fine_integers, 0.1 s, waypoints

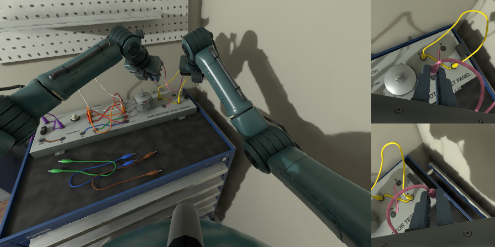R 666 -47 1136, 62 -9 -78, -15 -99 0, 11. L 675 118 1137, 60 -16 -78, -26 -97 1, 10. Base. Head 0 43. Camera 111 1 1426, 73 0 -68, 0 -100 0
66645,-4739,113586,29137,-2178,10167,1078,67527,11812,113685,28582,-3717,10003,1022,0,0,0,-9,7520

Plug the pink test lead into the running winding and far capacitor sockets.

66700,-4793,113532,29115,-2080,10164,13,67503,11861,113590,28622,-3897,10028,0,1868,-4240,1804,-117,7477
